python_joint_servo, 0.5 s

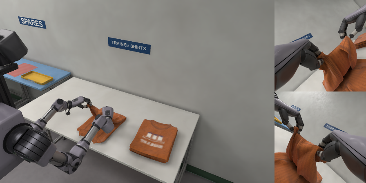R joints 22 -7 86 51 -41 -54, 686 -80 973, 61 41 -68, 56 38 73, 0, tips 15 45 122, 22 60 126, 5 60 126, -11 53 122, -30 54 109. L joints 24 -6 84 51 -41 -54, 694 84 974, 60 -41 -69, -57 38 -73, 0, tips 15 -46 121, 22 -60 125, 5 -58 125, -11 -53 122, -30 -55 109. Torso joints 496. Base. Camera -249 -806 1900, 76 38 -53, 46 -89 2
right.servo_j([0.390, -0.114, 1.492, 0.887, -0.712, -0.936])
right.gripper.move(0.000)
right.move_thumb(0.015, 0.045, 0.122)
right.move_index(0.022, 0.060, 0.126)
right.move_middle(0.005, 0.060, 0.126)
right.move_ring(-0.011, 0.053, 0.122)
right.move_little(-0.030, 0.054, 0.109)
left.servo_j([0.416, -0.100, 1.461, 0.899, -0.712, -0.934])
left.gripper.move(0.000)
left.move_thumb(0.015, -0.046, 0.121)
left.move_index(0.022, -0.060, 0.125)
left.move_middle(0.005, -0.058, 0.125)
left.move_ring(-0.011, -0.053, 0.122)
left.move_little(-0.030, -0.055, 0.109)
torso.move(0.496)
base.move(0.000, 0.000, 0.000)

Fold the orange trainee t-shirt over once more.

right.servo_j([0.321, -0.102, 1.508, 0.973, -0.680, -1.023])
right.move_thumb(0.019, 0.067, 0.110)
right.move_index(0.021, 0.043, 0.119)
right.move_middle(0.005, 0.050, 0.121)
left.servo_j([0.347, -0.090, 1.477, 0.981, -0.680, -1.018])
left.move_thumb(0.019, -0.066, 0.110)
left.move_index(0.021, -0.044, 0.119)
left.move_middle(0.005, -0.051, 0.121)
